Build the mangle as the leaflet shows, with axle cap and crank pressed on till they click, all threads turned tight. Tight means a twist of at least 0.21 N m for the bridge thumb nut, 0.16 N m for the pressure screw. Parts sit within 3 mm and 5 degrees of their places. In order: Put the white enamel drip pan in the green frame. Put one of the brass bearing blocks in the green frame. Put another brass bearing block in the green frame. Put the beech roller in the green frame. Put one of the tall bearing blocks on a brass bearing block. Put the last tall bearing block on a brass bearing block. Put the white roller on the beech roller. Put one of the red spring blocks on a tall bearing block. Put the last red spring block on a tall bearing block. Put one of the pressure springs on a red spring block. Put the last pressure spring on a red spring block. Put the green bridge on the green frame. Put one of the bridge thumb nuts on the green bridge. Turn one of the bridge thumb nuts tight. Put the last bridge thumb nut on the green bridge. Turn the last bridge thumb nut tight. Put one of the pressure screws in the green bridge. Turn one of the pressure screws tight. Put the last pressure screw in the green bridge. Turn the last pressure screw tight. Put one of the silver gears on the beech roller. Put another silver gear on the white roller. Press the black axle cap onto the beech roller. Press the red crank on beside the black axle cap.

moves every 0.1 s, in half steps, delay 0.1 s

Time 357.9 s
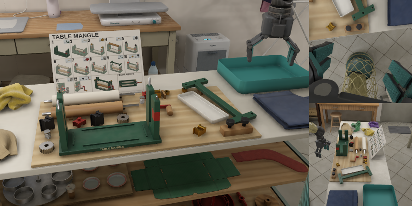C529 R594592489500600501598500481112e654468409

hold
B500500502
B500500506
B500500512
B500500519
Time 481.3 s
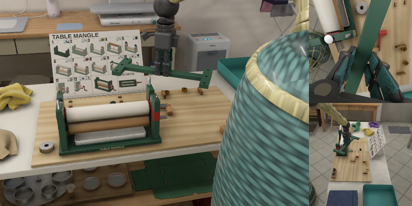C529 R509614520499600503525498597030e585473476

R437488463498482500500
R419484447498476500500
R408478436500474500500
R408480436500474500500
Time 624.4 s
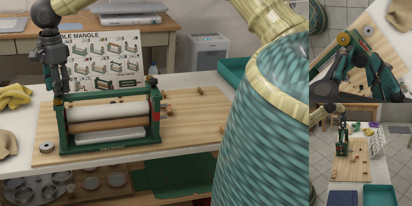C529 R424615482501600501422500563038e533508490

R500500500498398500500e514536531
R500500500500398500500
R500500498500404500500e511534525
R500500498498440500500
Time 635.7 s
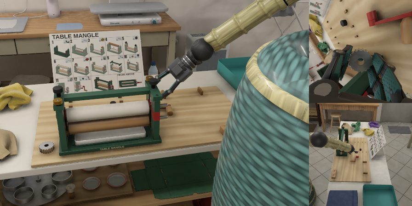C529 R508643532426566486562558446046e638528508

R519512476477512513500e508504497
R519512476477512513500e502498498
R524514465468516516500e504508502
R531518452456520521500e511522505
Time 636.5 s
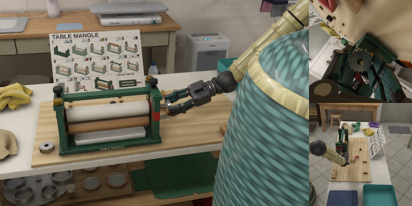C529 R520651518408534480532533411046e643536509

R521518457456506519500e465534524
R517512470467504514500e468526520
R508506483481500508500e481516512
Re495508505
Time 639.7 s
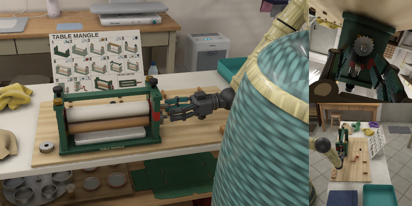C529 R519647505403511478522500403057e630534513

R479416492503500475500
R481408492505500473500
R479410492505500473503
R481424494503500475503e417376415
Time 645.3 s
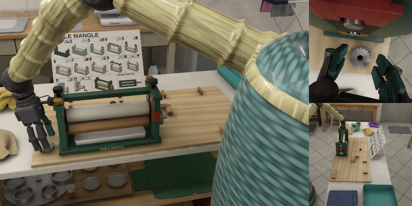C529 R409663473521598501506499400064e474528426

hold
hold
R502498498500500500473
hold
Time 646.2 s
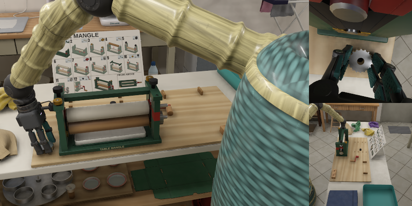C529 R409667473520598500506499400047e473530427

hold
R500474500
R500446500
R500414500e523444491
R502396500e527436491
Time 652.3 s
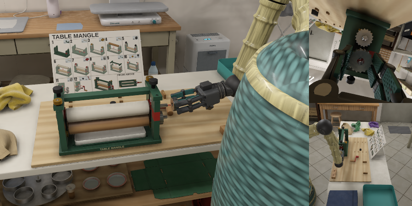C529 R524642506405519475525500403046e609515509

R471500493
R469498490e489506505
R464496488
R462498488
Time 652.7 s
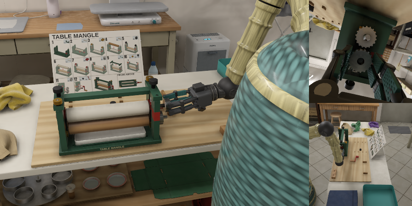C529 R517643504405517474526501403046e608518511

R469498490
R483498494
hold
hold
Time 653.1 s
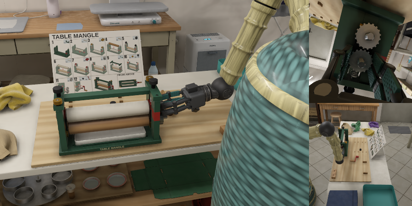C529 R512643503405517475526501403046e607519512

R502498500
R504498500
hold
hold
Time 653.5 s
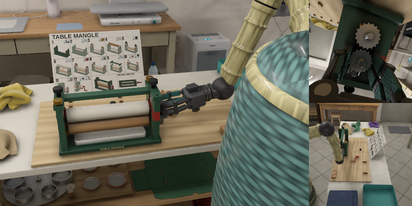C529 R512643503405517475526501403046e607519512

hold
R500500498500500500511
hold
hold
hold
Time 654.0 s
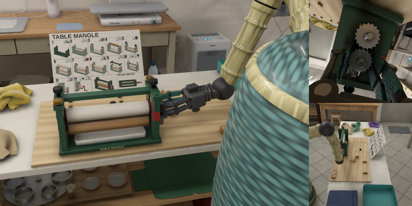C529 R512643503405517475526501403058e607519512

R504498503
R515496510
R528492513
R537486508
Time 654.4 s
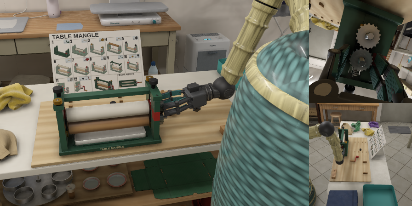C529 R514642504405517475526501403058e607518512

R531474506505500495500
R514464512513500488500
R493454525522498479500e447406448
R478444539529496472500e421388431
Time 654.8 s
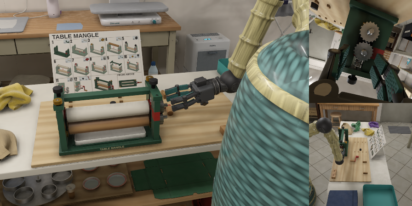C529 R520637507406522476526504404058e607509507

R470442550530494468495
R468448552529494470500
R470460552527494473497
R472472550525494475500
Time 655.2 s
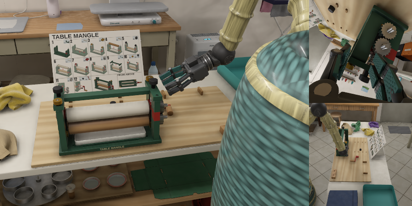C529 R514626517414547479532518407053e589487491

R462482555525492473495e403464447
R449492562528490468500e377478448
R440508568532488464497e359496450
R437524566532486462500
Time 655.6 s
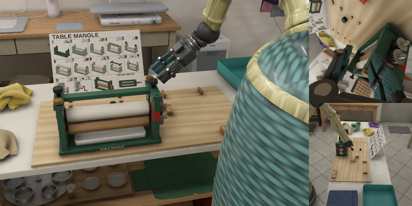C529 R508622527425564484541527413045e567479480

R437538560529484460500
R436546554528484460500
R433548550528482460500e341562451
R433550544525482459500e338578443
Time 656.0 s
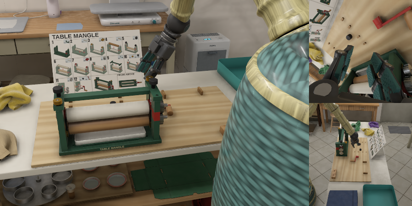C529 R493629543452587495561530427042e535485470

R430552541525482459500e346592438
R430552537523480459500e353606435
R427548533521480457500
R425548529519480457500
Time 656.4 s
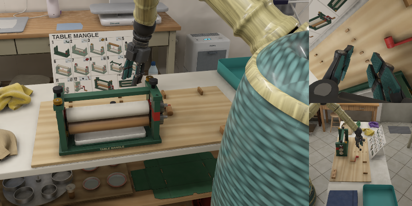C529 R477640552480598507579520442042e501505458

R434542522516482462500
R450532516511486471500
R471520510508492483500
R491508505
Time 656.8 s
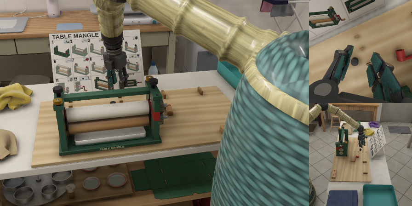C529 R463648557507598516589501455042e481529447

hold
R502498500500500500500
hold
hold
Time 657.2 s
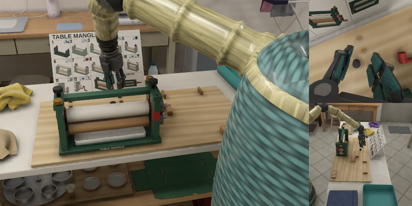C529 R462650558509598518590500456042e479532446

hold
R502498500
R504498502
hold
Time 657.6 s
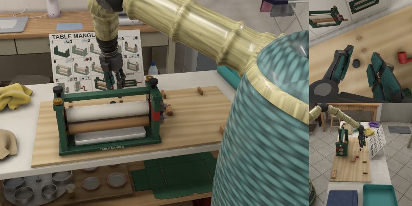C529 R462650558509598518590500456042e479532446

hold
hold
R494510487
R487524475
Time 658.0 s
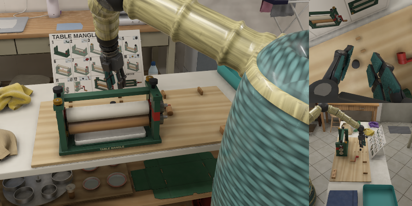C529 R462650558509598518590500456042e480532446

R482538468502502500500
R482546466e481526476
R489550475e484532488
R494550487e490532503
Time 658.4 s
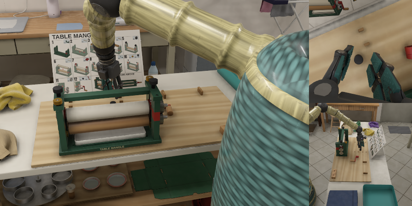C529 R459657552509598519589500455042e477536442

R497544494e495524507
R500534498e497520508
R500516500e499512506
hold
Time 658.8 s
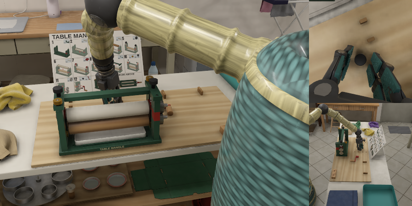C529 R458667550509598518589500455042e475541443

hold
R500500500500500500472
R500500500
hold
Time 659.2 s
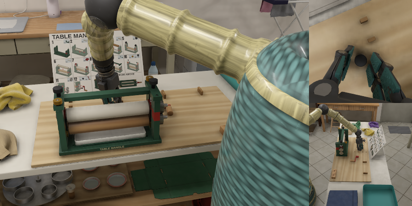C529 R458668550509598518589500455032e475542443

hold
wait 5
R498500498
hold
hold
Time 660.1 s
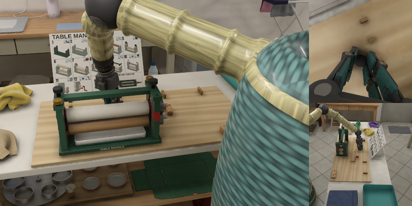C529 R458668550509598518589500455023e475542444

hold
R504482500498502504500
R510466501497504510500
R531462506494510521500
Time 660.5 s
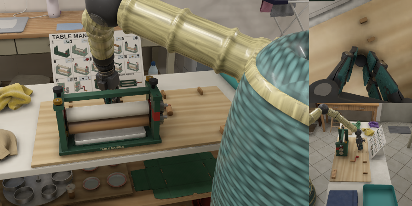C529 R458667550509598518589501455023e475541444

R558468509489516529500
R576476511486518538500e594402592
R587484506483520540500e597418591
R589488499481520541500e601434591
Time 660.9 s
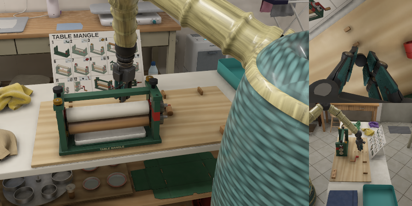C529 R471659552486598511581518443023e489523456

R586492494479520541500e621438600
R589494485476520539500e642444606
R592496479476520539500e655454604
R587494467474518539500e656468594
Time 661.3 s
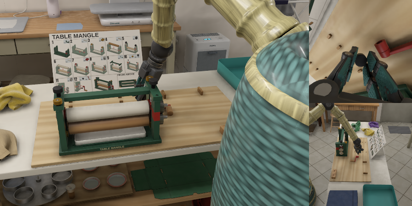C529 R490658550458591500563530428023e515509477

R579494456472516540500e655482586
R574494447470516538500e648496575
R571496439468516538500e641508566
R564496432468514538500e630520557
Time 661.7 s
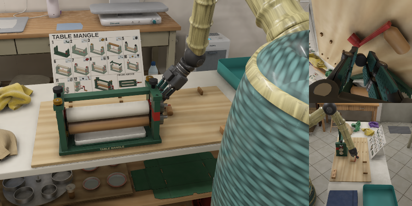C529 R507656540433574491544529415023e549504496

R557496425468512536500e623530550
R549496420466510536500e614538545
R544496416464508537500e608548544
R538498417464506535500e598556541
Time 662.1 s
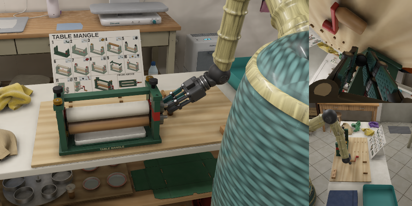C529 R519656524414549483528518406023e576509506

R530498418466504534500e587562536
R522498431473502527500
R516496450480500518500
R507498473489500509500
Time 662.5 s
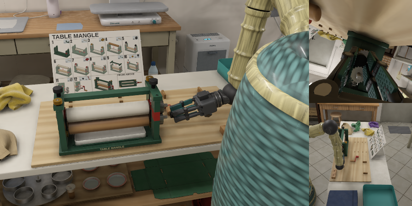C529 R525655508405524479523502403023e595521514

R503500490
hold
hold
R487500495500498500500
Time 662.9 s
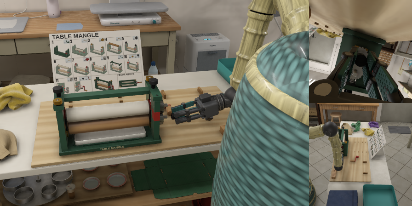C529 R526655506405521478523500403023e598524515

R477500493
R475500493
R479500494
R483500494
